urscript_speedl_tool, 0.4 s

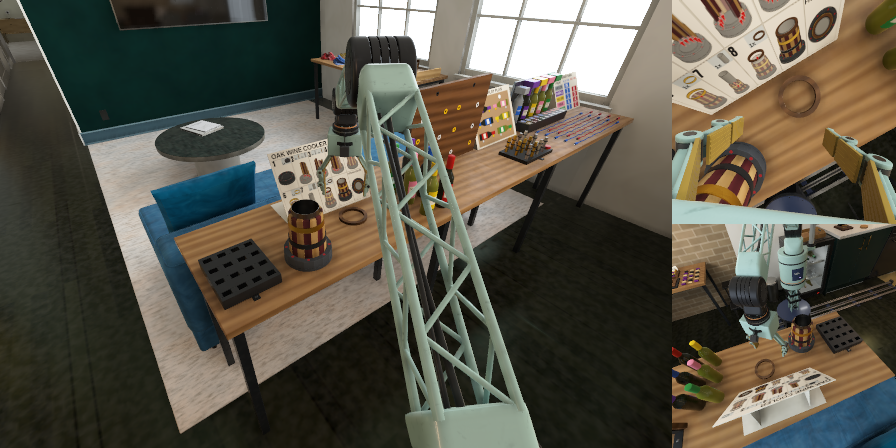R 32 654 1099, 0 100 0, 100 0 -7, 143. Base. Camera 810, 0 59 80, 100 0 0

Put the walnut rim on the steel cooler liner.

speedl(in_tool([0.114, 0.072, 0.198, 0.01, -0.03, -0.10]), a=5)
rq_move(47)
set_base([0.000, 0.000, 0.000])
